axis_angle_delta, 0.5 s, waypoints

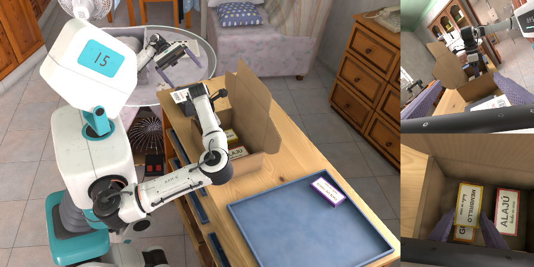R 491 15 886, 31 0 -95, 0 -100 0, 57. L 456 267 1027, 14 -99 -7, -91 -10 -40, 128. Base. Camera 66 -832 1856, 27 65 -71, 92 -38 0

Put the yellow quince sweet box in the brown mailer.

right rotation: -0.23 -0.95 0.22 0.1; gripper: 8.1
left position: 0.0 0.0 0.0
base: 0.0 0.0 0.0
